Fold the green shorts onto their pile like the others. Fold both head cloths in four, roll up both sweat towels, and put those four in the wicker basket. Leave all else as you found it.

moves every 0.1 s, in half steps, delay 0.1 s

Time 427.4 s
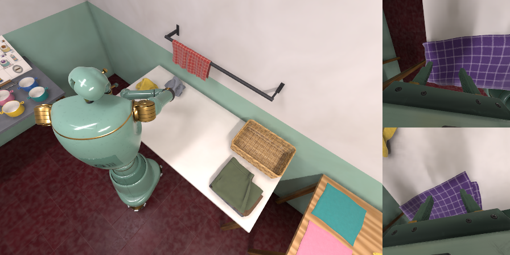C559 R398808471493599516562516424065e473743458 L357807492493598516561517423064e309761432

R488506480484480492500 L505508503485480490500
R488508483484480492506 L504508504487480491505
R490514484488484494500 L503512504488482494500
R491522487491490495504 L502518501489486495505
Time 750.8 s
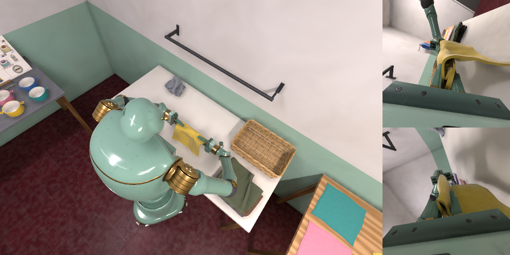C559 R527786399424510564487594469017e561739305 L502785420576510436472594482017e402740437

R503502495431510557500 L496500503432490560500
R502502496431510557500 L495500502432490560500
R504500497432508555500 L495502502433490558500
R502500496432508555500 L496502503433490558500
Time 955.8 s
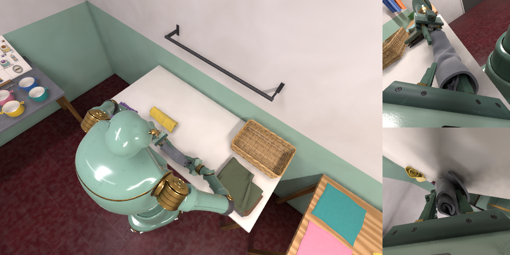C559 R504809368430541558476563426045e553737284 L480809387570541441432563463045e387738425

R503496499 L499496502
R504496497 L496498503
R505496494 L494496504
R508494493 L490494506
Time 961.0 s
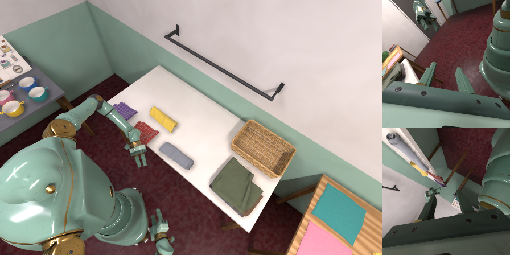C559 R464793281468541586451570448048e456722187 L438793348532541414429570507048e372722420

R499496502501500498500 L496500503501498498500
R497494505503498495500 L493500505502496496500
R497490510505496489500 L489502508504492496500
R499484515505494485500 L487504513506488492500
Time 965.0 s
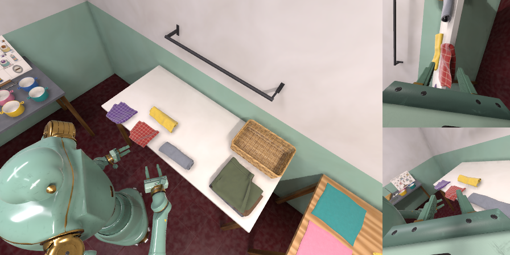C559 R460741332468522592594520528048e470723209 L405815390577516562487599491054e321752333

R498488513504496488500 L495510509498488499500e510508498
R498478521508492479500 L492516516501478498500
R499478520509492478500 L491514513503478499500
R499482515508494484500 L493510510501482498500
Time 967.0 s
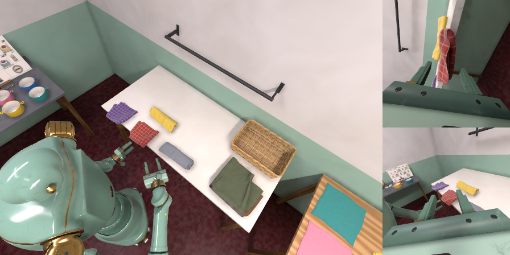C559 R459735337466521592594500534048e473722214 L407822401564506576496600496070e335760336

L517502524
L518502522
L518500522501500498500
L517500524
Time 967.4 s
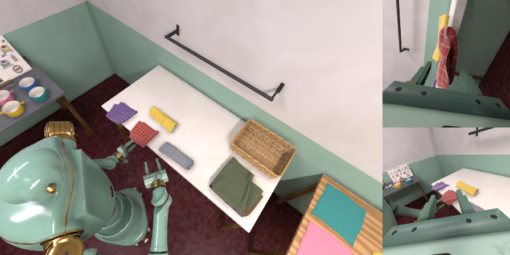C559 R459735337466521592594500534048e473722214 L412823407565502576499600498070e340763342

L517500524
L518500522502500501500
L519500521503500499500
L519498521
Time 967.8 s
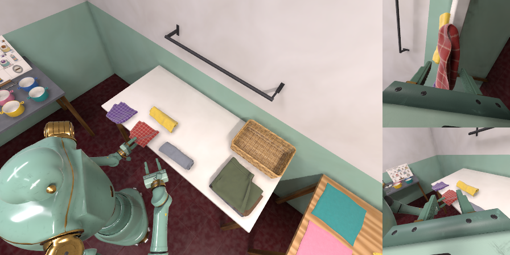C559 R459735337466521592594500534048e473722214 L415823412565501576499600499070e343764345

L518498518
L512500515
L509500509501498498500
L504498504
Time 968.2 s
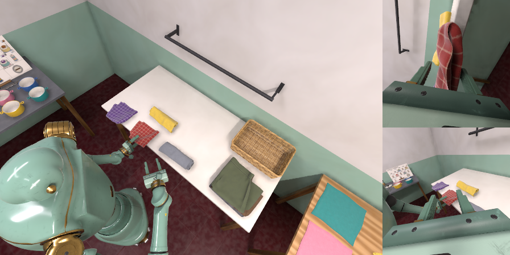C559 R459735337466521592594500534048e473722214 L419823416564500577500600500070e347765348

L502498501500500500500
L500496500500502500494
L497494496
L495494493500500500489
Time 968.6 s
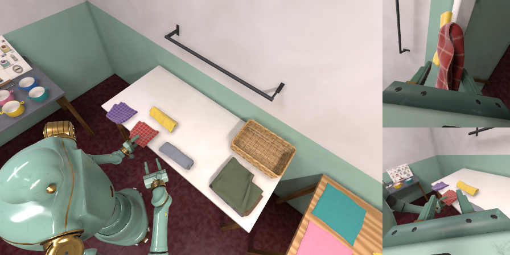C559 R459735337466521592594500534048e473722214 L419822416565500576500600500064e347765348

L491494491
L490492488500500500495
L490494488
L493494492500500500493
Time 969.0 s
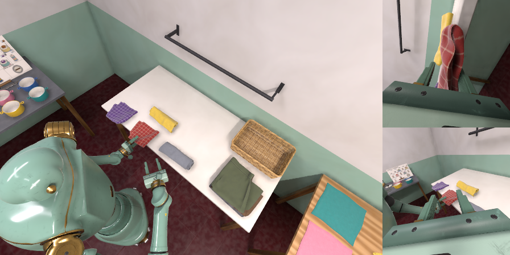C559 R459735337466520592594500534048e473722214 L417821413565500576500600500054e344764346

L496494496
L497492496500500500491
L499492497
L500492500500500500493
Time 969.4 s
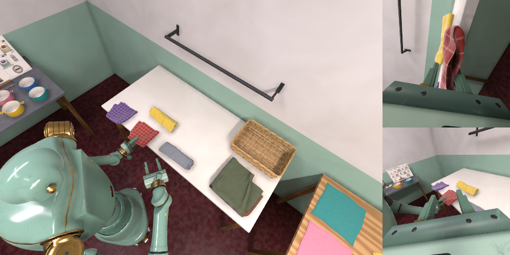C559 R459735337466520592594500534048e473722214 L416819412565500576500600500038e342764344

L501492503
L501494503500500500496
L502494501
hold
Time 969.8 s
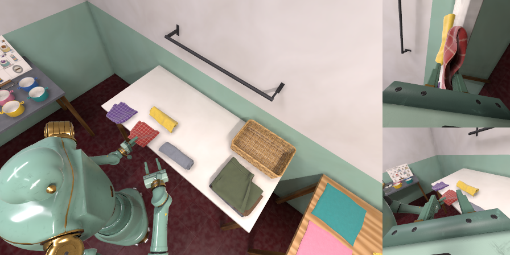C559 R459735337466520592594500534048e473722214 L417818413565500576500600500027e342763343

hold
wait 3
L500500500500500500493
L499500502500500500486
L499500502
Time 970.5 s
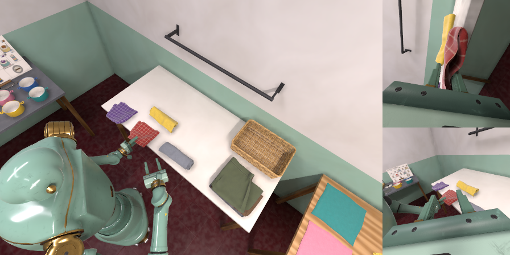C559 R459735337466520592594500534048e473722214 L417818413565500576500600500013e342764343

L502502501500500500495
L502502501
L500502500
hold
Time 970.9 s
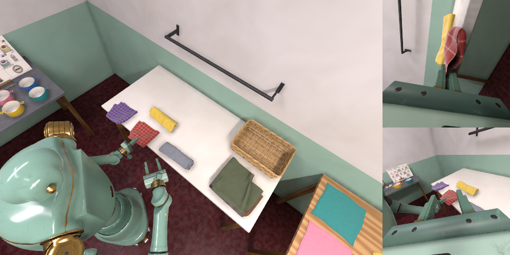C559 R459735337466520592594500534048e473722214 L417818413565501576500600500006e342764344

L500500500
L500500500500500500495
hold
hold
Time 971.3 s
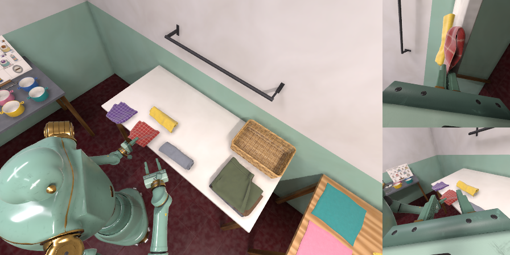C559 R459735337466520592594500534048e473722214 L417819413565501576500600500003e342764344

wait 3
Le494498517
Le486498533
Le483496543
Le485496546
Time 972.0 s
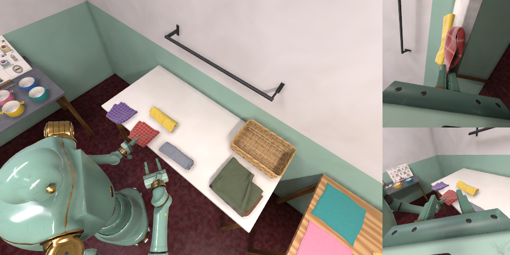C559 R459735337466520592594500534048e472722214 L417819413564500576500600500003e341763347

L500500500e488494550
Le492494552
Le494494551
Le498492553
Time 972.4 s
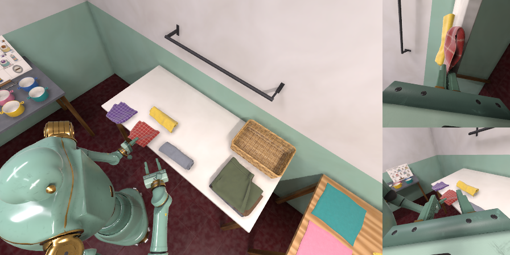C559 R459735337466520592594500534048e472722214 L417819413565500576500600500003e338762358

L500500500e504492554
Le509490554
Le513490554
Le517490551
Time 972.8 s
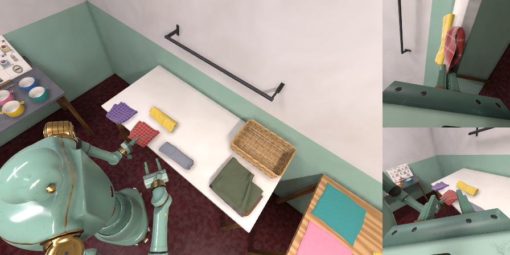C559 R459735337466521592594500534048e472722214 L417819413565500576500600500003e339759373

L500500500e520490548
Le524490546
L499500502e528490543
L499498502e527490536
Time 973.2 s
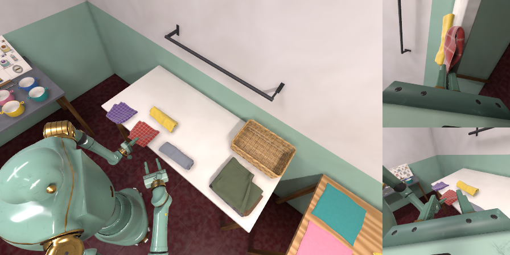C559 R459735337466521592594500534048e473722214 L417819413565500576500600500003e344757383

L499496502e512492520
L500492500499498502500e496494507
L500486500497498501500
L502480501496500503500
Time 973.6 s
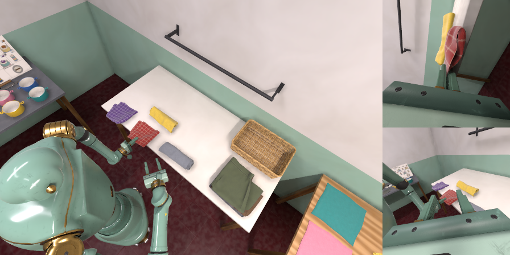C559 R459735337466520592594500534048e472722214 L417817413564502577499600499003e345755386

L504474502496502504500
L503470504496502504500
L504468504496500504500
L504468504494500504500
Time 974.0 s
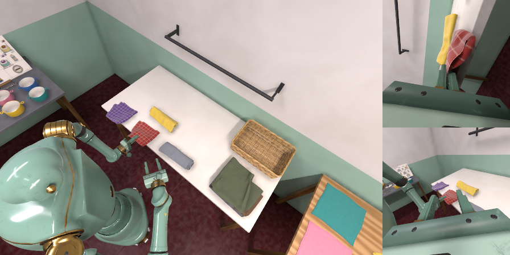C559 R459735337466520592594500534048e472722214 L418811414564507576495600495003e340751391

L505468507494500504500
L507470508493500505500
L508470506493500505500
L507470508495500506500
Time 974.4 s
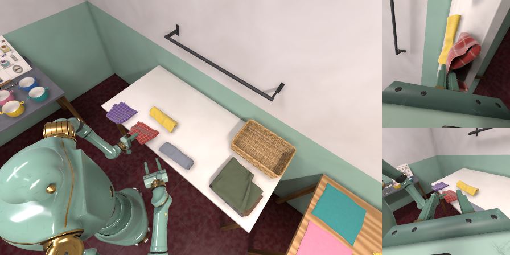C559 R459735337466520592594500534048e472722214 L419805416564513576492599490003e338747396

L507474508496500504500e502476528
L513480502495502502500e531472545
L512482504494500504500e568456570
L505480512495498506500e589442576
